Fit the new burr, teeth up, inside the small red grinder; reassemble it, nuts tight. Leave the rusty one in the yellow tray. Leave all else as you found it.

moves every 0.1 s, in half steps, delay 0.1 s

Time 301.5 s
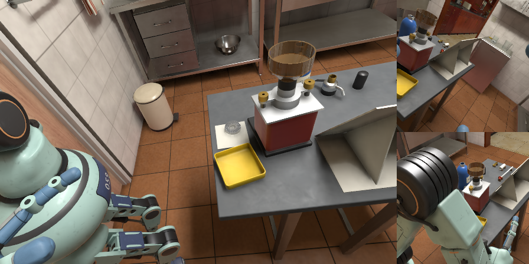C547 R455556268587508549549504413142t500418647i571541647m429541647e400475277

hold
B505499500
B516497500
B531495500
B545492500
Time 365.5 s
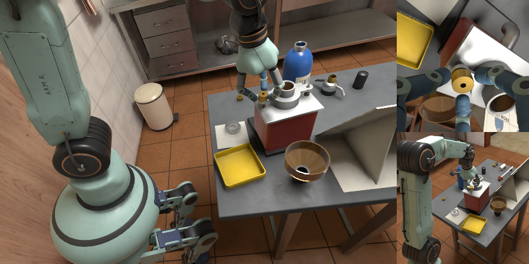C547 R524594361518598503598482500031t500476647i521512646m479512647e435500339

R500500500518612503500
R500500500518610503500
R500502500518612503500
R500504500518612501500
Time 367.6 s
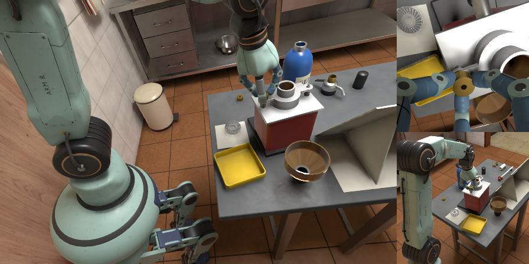C547 R524595361517598503590486458019t500483646i515511646m484507646e436500339

R502498500480386496500
R502498500480390496500
R500498502480388496500
R500498502482388497500i484484489m522492487
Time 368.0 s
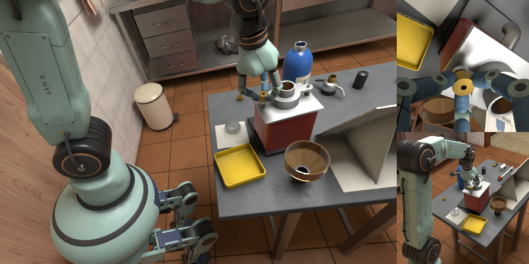C547 R524595361517598503590483541019t500483646i514511645m484508647e436500339

R500498500482386497500
R500498500482388497500
R500498502480388496500i485484490m523492487
R500498500481388494500
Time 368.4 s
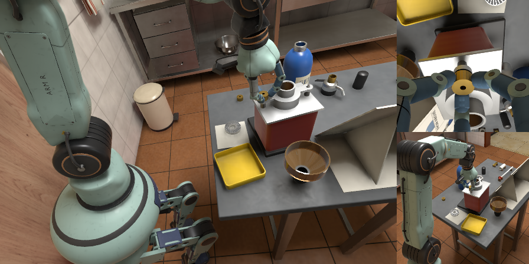C547 R524595361516599503527492596019t500482646i514510645m484508647e436500339

R500498500483388495500
R498500500482390497500
R498500500482388497500t500516492i486485491
R498498500483388495500
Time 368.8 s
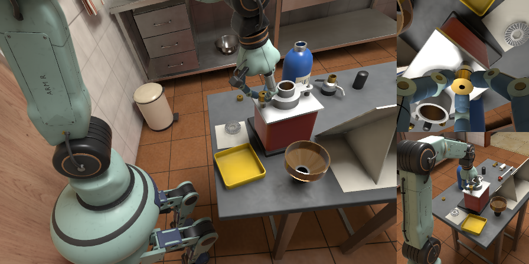C547 R524595361516599503455505589019t500481646i514509645m485508647e436500339

R500498498483388495500
R500500498483388495500
R500498498483394495500
R500498498489436496500t500518491i486487492m520493489
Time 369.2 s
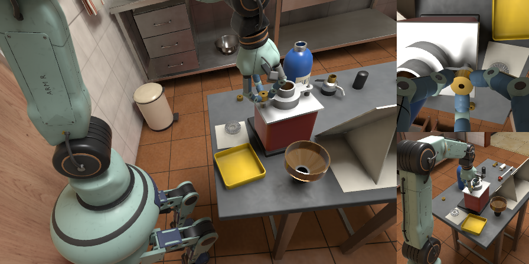C547 R523595361516599503402516515019t500481647i516508645m486507646e436500339

R502498498496476497500
hold
hold
Rt500514493i488490493m514494492
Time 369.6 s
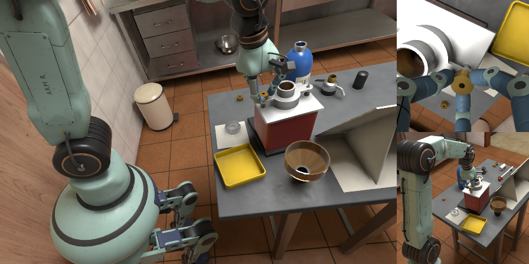C547 R523594361516599503402517495019t500481647i516507645m487508646e436500339

R502498498500504498500t500505498i496497498m505498498
R500498498500506498500t500499500i501500500m499500500
R500498498502516498500t500497500i502501500m498501500
R500498498510554502500t500495500i504502500m497502500
R500496498516592503500
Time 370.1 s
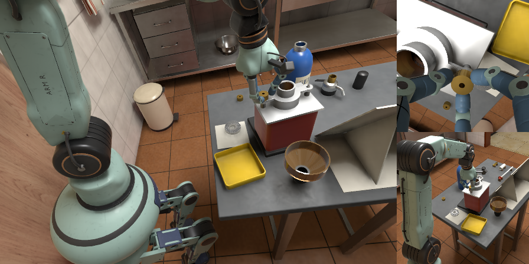C547 R523594361517598503402517505024t500478647i518509645m484510647e436500339

R502496500518610503500i501501500m498501499
R500498500518612503500
R500500500518610503500m497501500
R500500500518612503500i500501501
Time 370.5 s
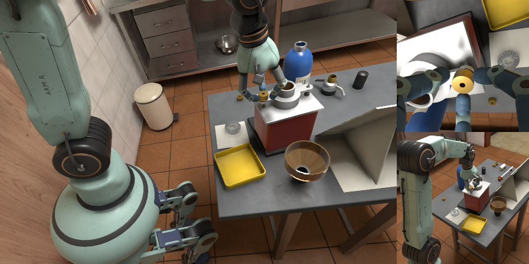C547 R524593361517598503436508577030t500475647i520510645m482511646e435500339

R500500500518614503500t500501500i501501501
R500500500518612503500t500501499i501502501
R500500500518612503500
R500500500518614503500
